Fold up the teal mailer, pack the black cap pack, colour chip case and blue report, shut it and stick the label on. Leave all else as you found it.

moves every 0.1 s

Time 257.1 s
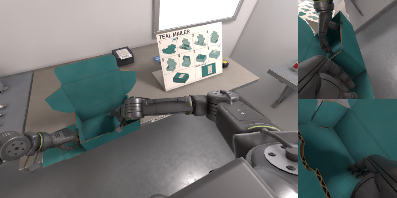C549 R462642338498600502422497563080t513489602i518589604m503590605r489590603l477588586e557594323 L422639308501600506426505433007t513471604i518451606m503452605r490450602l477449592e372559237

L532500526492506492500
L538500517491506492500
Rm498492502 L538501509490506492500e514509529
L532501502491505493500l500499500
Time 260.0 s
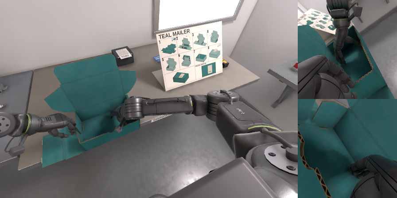C549 R462641338497600502422496563080t513489602i518589604m504590605r489590603l477588586e557593323 L422621312505600503423506437007t513471604i518451606m503451605r490450602l477448592e371553233

Rt503505501 L452497470504499497500t500503500i500497500m500497500r500497500l500497500
L462502475505498495500t500504500i500496500m500496500r500496500l500497500
L472506481505498494500t500503500i500497500m500497500r500497500
L480508486506498494500t500505500i500495500m500495500r500495500l500495500
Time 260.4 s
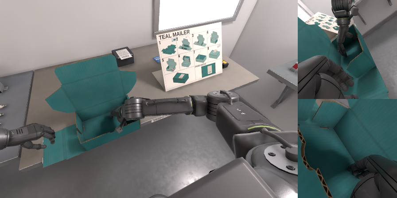C549 R462642338497600503422496563080t512489602i518589604m503590605r489590603l477588586e557594323 L407621303509599508424512436015t513474604i518447605m503447605r490446602l477445592e369557217

L484509489506498493500t500503500i500498500m500498500r500498500l500497500
L488509490506498493500t500506500i500494500m500495500r500495500l500494500
Rm499493502 L490510490506498493500t500502500i500498500m500498500r500498500l500498500
L491510491506497493500t500506500i500494500m500494500r500494500l500494500
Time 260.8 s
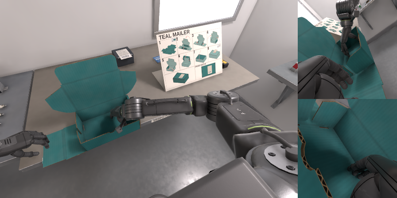C549 R462642338497600503422496563080t513489602i518589604m503590605r489590603l477588586e557594323 L401624298518597517428524435025t513480604i518442605m503442605r490441602l477439592e370560210

L491510491506497493500t500502500i500498500m500498500r500498500l500498500
L491511492506497493500t500507500i500493500m500493500r500493500l500494500
L491513492506498493500t500502500i500498500m500498500r500498500l500499500
L491515493507498493500t500507500i500493500m500493500r500493500l500494500
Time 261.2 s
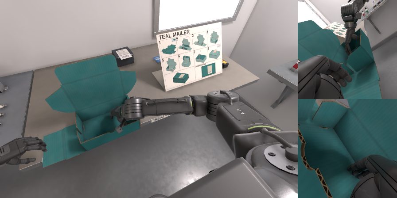C549 R462642338497600503422496563080t513489602i518589604m503590605r489590603l477588586e557594323 L398628295526593525433535435036t512484604i518436606m503436605r490436602l477434592e370562206

L492519494507498494500t500502500i500499500m500499500r500498500l500498500
L494526498505498495500t500506500i500494500m500494500r500494500l500496500
L498532502504498496500l500496500
L503533506
